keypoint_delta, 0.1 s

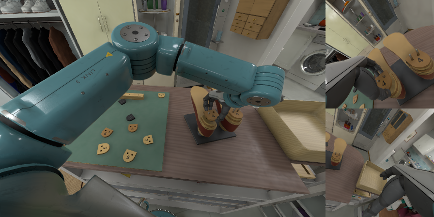R 500 110 72, 0 100 0, 45 0 89, 96, tips 15 -12 123, 21 106 124, 4 106 125. L 197 340 317, 0 100 0, 28 0 -96, 48, tips 15 -14 124, 24 -76 125, 7 -77 125. Base. Head 27 45. Camera 513, 0 70 71, 100 0 0

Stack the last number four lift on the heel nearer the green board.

R500500500 L500518500494499514505499487t501490499i499506499m500504499 E499500
